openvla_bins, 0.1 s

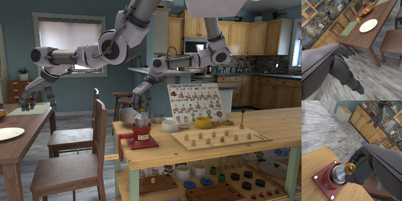R -45 41 1091, 0 98 21, -83 12 -55, 38, tips 15 20 124, 23 73 125, 5 73 125, -11 40 66, -27 38 60. L -443 31 852, -1 98 19, 97 5 -22, 96, tips 15 12 123, 26 -105 124, 5 -106 125, -16 -106 122, -40 -102 103. Base. Camera 1241, 0 -98 -19

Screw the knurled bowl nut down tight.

128 128 128 128 84 119 101 128 128 128 128 128 128 128 128 128 128 128 128 128 128 128 128 128 128 128 128 128 255 128 128 128 128 128 128 128 128 128 128 128 128 128 128 128 128 128 128
